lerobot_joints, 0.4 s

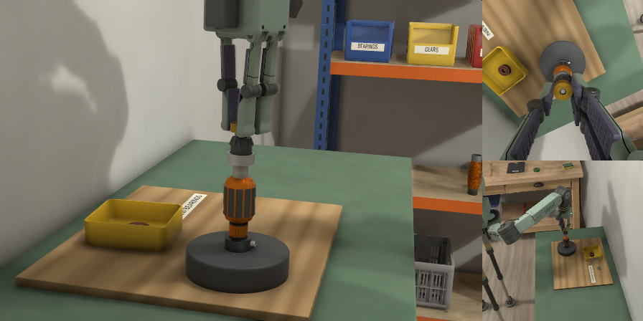R joints 65 119 -76 102 -58 96 164, 669 -47 1021, 0 0 -100, -86 52 0, 24. Torso joints 607. Camera 502 691 1160, 21 -95 -24, -97 -23 3
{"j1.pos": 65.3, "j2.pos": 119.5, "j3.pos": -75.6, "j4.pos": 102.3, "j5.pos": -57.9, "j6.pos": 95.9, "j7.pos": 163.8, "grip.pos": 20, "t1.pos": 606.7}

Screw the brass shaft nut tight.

{"j1.pos": 65.3, "j2.pos": 119.4, "j3.pos": -75.6, "j4.pos": 102.3, "j5.pos": -57.9, "j6.pos": 95.9, "j7.pos": 163.4, "grip.pos": 29, "t1.pos": 606.7}
